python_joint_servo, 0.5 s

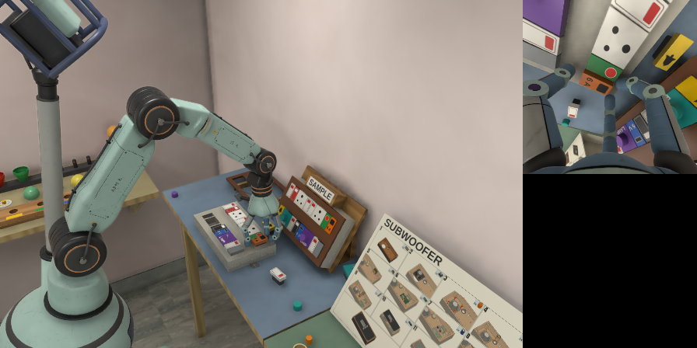R joints -7 21 101 -10 47 9, 473 35 860, 2 -10 -99, 100 8 1, 51, tips 0 -63 147, 16 10 147, -16 9 147. Torso joints 177. Base. Camera 60 -991 1735, 31 80 -51, 93 -38 -2
arm.servo_j([-0.125, 0.374, 1.764, -0.174, 0.813, 0.160])
arm.gripper.move(0.051)
arm.move_thumb(0.000, -0.063, 0.147)
arm.move_index(0.016, 0.010, 0.147)
arm.move_middle(-0.016, 0.009, 0.147)
torso.move(0.177)
base.move(0.000, 0.000, 0.000)

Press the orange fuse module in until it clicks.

arm.servo_j([-0.100, 0.332, 1.761, -0.095, 0.845, -0.170])
arm.gripper.move(0.049)
arm.move_thumb(0.000, -0.062, 0.147)
arm.move_index(0.016, 0.009, 0.147)
arm.move_middle(-0.015, 0.009, 0.147)
